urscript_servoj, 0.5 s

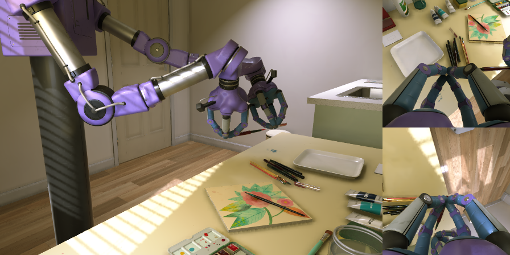R joints 19 -5 94 72 -141 -13, 583 -129 856, 5 36 -93, 24 90 36, 0, tips 0 -8 176, 11 5 178, -1 12 178, -14 -5 174. L joints 54 -10 30 64 -86 80, 777 -60 870, 12 -70 -70, -61 -61 50, 8, tips 0 14 176, 13 2 175, -3 -14 176, -15 -2 177. Camera 395 -1041 1117, 7 97 -25, 100 -8 0
servoj([0.3342, -0.0883, 1.6462, 1.2517, -2.4548, -0.2314]) # right
rq_move(255) # right
set_thumb([0.000, -0.008, 0.176]) # right
set_index([0.011, 0.005, 0.178]) # right
set_middle([-0.001, 0.012, 0.178]) # right
set_ring([-0.014, -0.005, 0.174]) # right
servoj([0.9437, -0.1799, 0.5242, 1.1145, -1.5075, 1.3945]) # left
rq_move(245) # left
set_thumb([0.000, 0.014, 0.176]) # left
set_index([0.013, 0.002, 0.175]) # left
set_middle([-0.003, -0.014, 0.176]) # left
set_ring([-0.015, -0.002, 0.177]) # left

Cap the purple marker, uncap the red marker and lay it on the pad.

servoj([0.2633, -0.0220, 1.7342, 1.1811, -2.3946, -0.1246]) # right
set_thumb([0.000, 0.007, 0.166]) # right
set_index([-0.014, 0.000, 0.160]) # right
set_middle([0.000, -0.015, 0.159]) # right
set_ring([0.005, 0.000, 0.162]) # right
servoj([0.8644, -0.2116, 0.6618, 0.9464, -1.5680, 1.6042]) # left
rq_move(255) # left
set_thumb([-0.002, -0.001, 0.167]) # left
set_index([-0.005, -0.009, 0.163]) # left
set_middle([0.009, 0.005, 0.164]) # left
set_ring([0.009, 0.013, 0.159]) # left
